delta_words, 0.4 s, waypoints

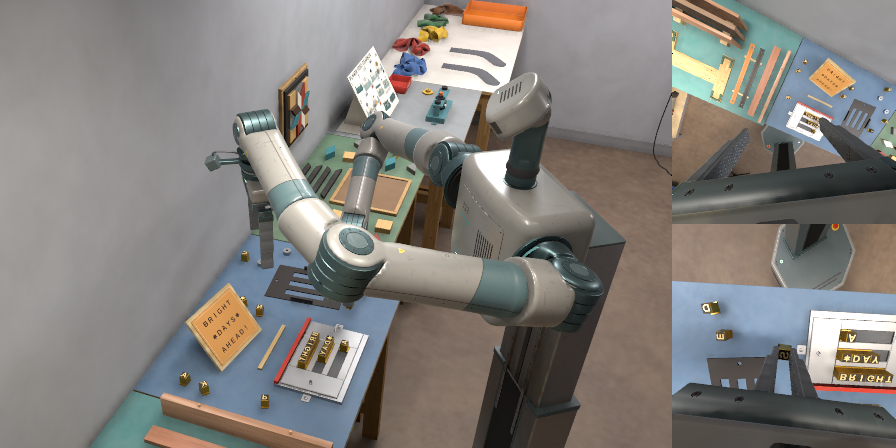R 76 1279 1450, 0 100 0, -40 0 -92, 19. L -132 815 1095, 0 100 0, -26 0 96, 128. Base. Camera 1359, 2 57 82, 100 -3 0

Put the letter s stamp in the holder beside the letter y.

R left 34 up 8 near 83 ccw 38 close 19 L left 1 tipaway 0 B500500500
